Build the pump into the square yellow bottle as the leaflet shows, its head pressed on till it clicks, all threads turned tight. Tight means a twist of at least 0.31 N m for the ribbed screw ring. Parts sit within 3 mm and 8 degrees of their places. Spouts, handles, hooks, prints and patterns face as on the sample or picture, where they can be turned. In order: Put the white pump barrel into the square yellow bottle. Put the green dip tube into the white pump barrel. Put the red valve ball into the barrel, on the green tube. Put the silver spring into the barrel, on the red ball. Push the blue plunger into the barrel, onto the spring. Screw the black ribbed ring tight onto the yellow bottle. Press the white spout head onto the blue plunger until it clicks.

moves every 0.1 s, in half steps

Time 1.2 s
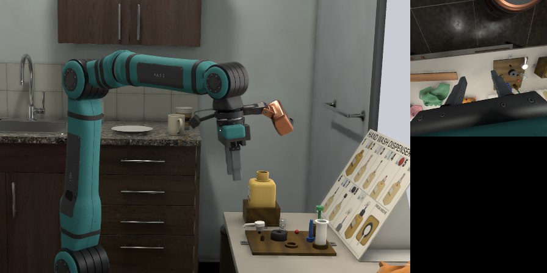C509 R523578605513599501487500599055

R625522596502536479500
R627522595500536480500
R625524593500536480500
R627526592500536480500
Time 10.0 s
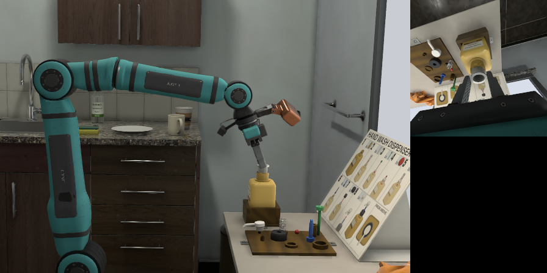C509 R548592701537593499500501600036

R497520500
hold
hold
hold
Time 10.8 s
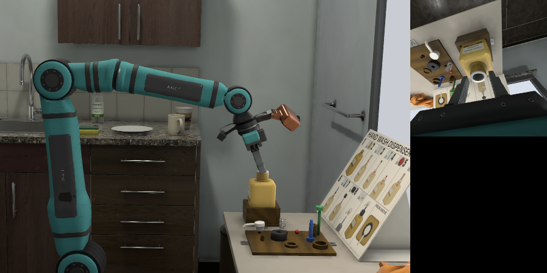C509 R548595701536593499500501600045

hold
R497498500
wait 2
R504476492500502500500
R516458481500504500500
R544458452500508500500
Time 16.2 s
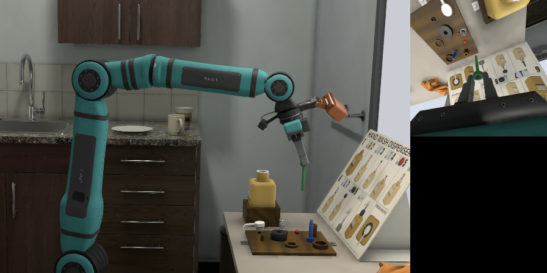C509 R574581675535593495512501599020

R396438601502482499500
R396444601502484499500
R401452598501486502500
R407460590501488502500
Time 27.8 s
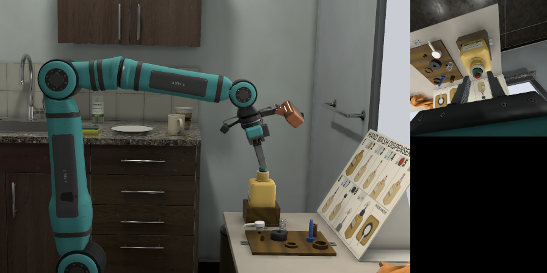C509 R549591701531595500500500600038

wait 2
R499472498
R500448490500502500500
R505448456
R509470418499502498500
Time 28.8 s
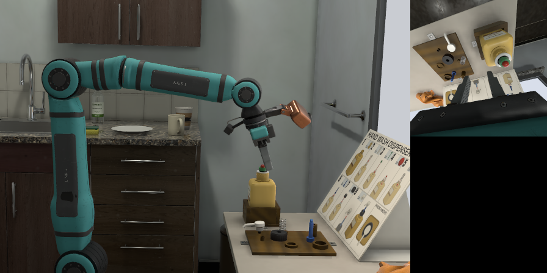C509 R552591683532595500502500600038

R524616409
R529618428499504498500
R525606451
R523588468
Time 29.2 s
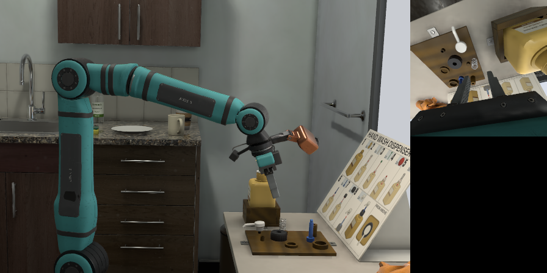C509 R556608670532595499504499600038

R516560485
R511538494499500498500
R506520498
R502508499
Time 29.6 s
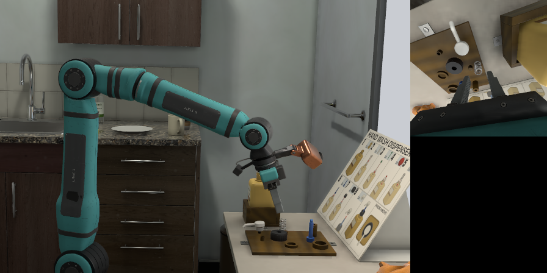C509 R558617668533594499504500600038

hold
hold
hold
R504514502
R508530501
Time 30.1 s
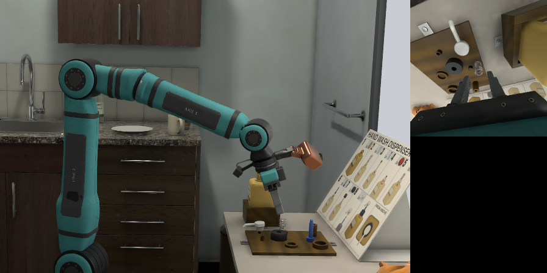C509 R559617668533594499504500600038

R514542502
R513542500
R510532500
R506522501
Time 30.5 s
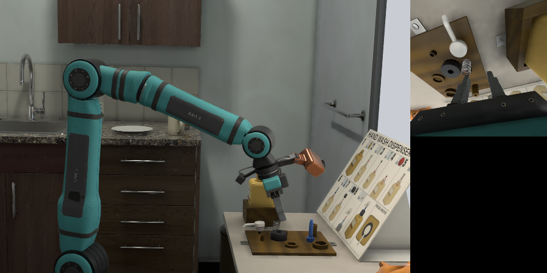C509 R561622668533594498504500600038

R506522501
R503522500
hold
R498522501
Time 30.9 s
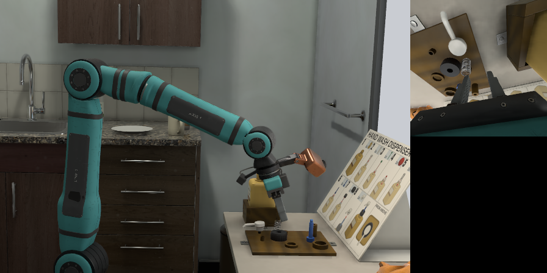C509 R562622668534594497504502600038

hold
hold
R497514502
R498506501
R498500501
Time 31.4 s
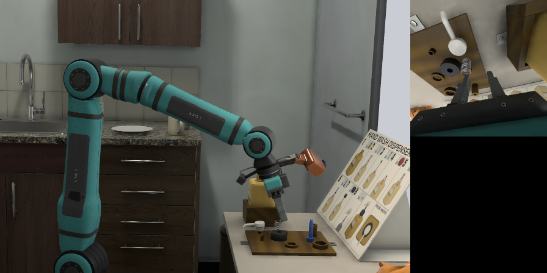C509 R562622668534594497504502600038

R498492501
R496482501
R494472499
R484466492502502499500
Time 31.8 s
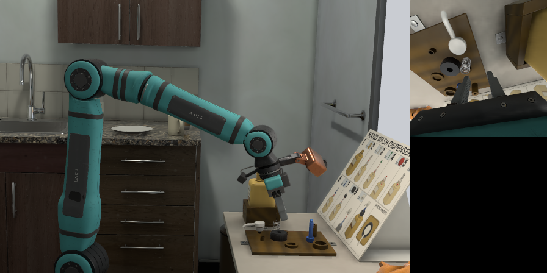C509 R562621668533594498504500600038

R472468486500504500500
R463476478500506500500
R458482474500506500500
R462488476500506500500
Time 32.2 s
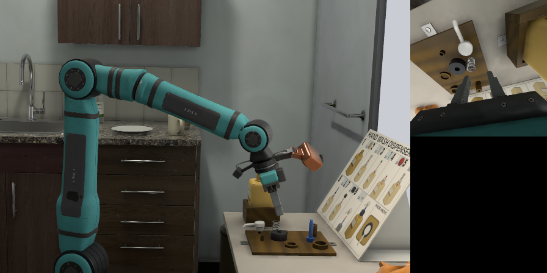C509 R557617665533594498506500600038

R467492483
R477496490
hold
hold
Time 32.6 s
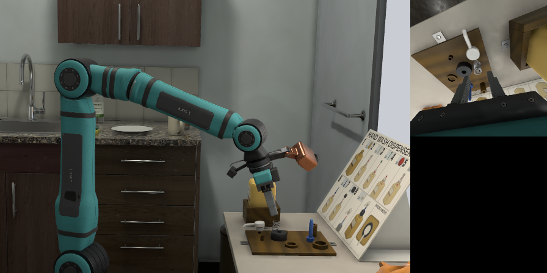C509 R554617663533594498508500600038

hold
hold
R503514498
R508530497
R512544496
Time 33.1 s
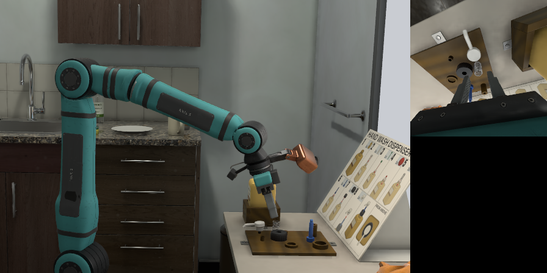C509 R554619663533594497508500600038

R513544498
R510534500
R506524501
hold
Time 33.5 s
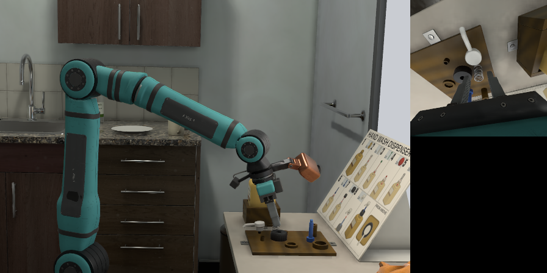C509 R556625662533594497508500600038

hold
hold
hold
R498498501500500500473
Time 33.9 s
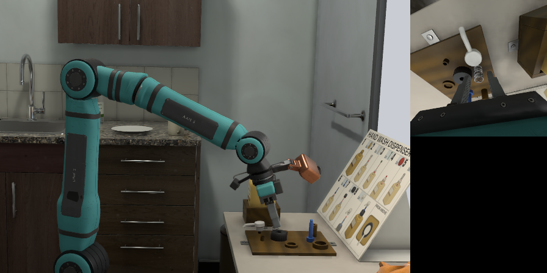C509 R556625662533594497508500600037

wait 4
R498496501500500500491
hold
hold
R496476505
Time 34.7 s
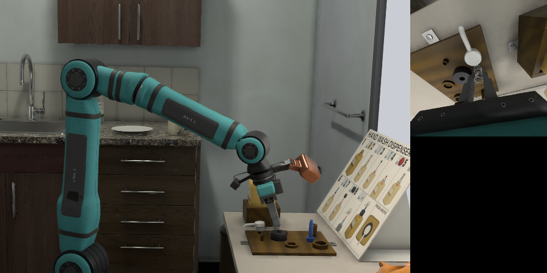C509 R556625662533594497508500600019

R496452511
R492420529500498500500
R487394550
R483378568500496500500
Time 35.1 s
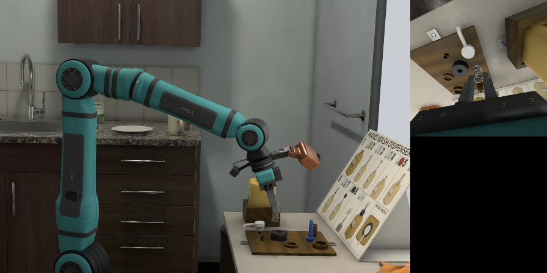C509 R555614667533595498507500600019

R481372582500494500500
R481372587501494502500
R480372593501494502500
R479374596501494502500
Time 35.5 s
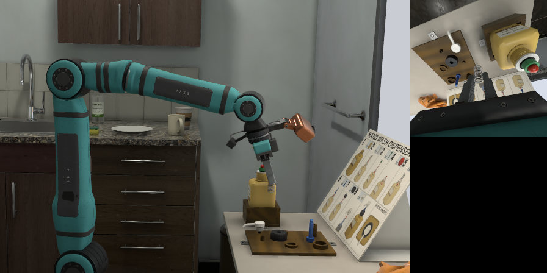C509 R553596679532595498504500600019

R478376597501494502500
R478388597501494502500
R479404591
R480438580500496500500
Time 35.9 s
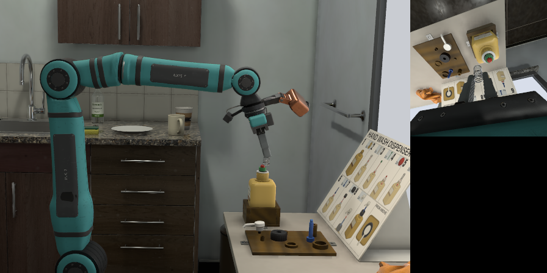C509 R550579694531595499502500600019

R484470565
R490498543
R494510525
hold
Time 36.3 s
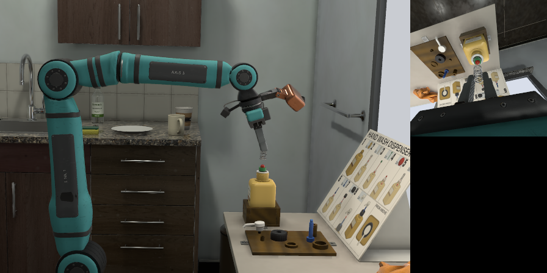C509 R549578700531595499501500600019

R498506504
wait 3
R497498500
hold
R497500500502500499500
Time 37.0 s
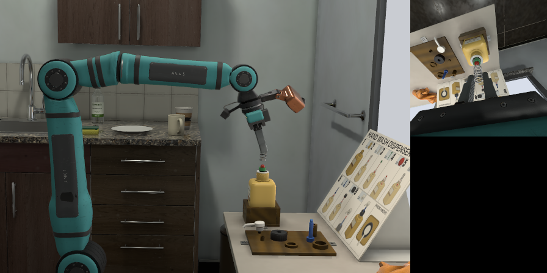C509 R549579701531595500501500600019

R497502500
R497506500
R497510500
R497514500
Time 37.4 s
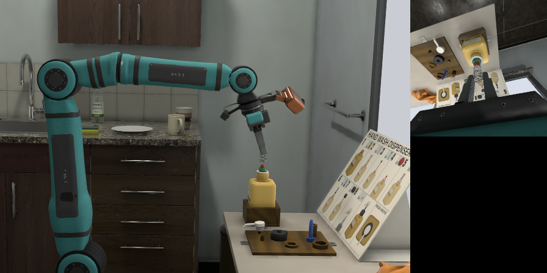C509 R549580701532595500501499600019

R497518500
R497520500
R497524500
R498530501
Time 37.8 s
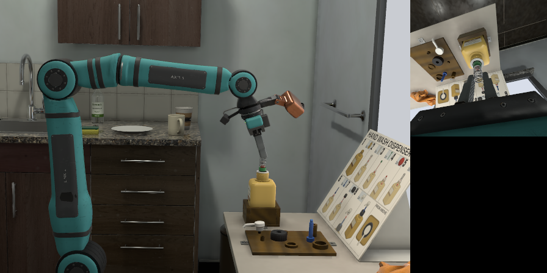C509 R549584700532595500501499600019

R498536501
R498540501
R498548501
R497548500
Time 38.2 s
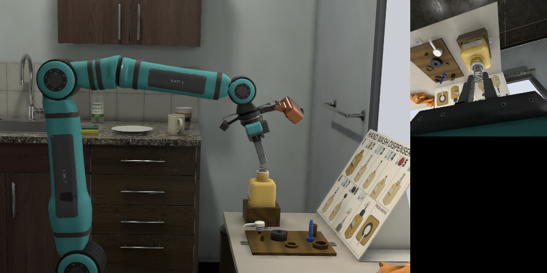C509 R549589701533594500501500600019

R497540500
R497530500
hold
hold
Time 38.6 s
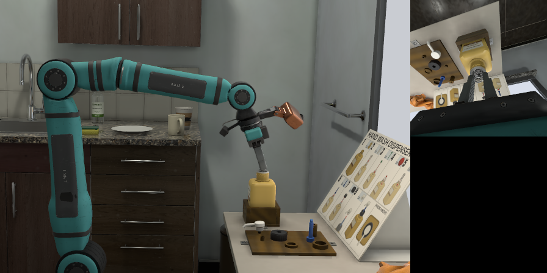C509 R549592700533594500501500600019

hold
hold
hold
R498506501500498503510
hold
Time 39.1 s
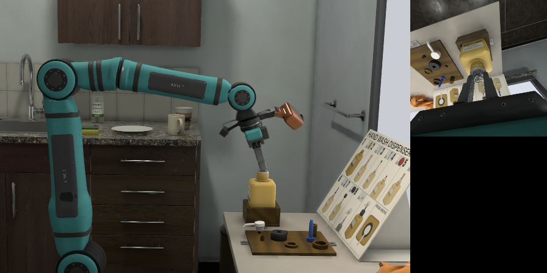C509 R549593700533595500501500600030

hold
R497496500
hold
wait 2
R497472500502502499500
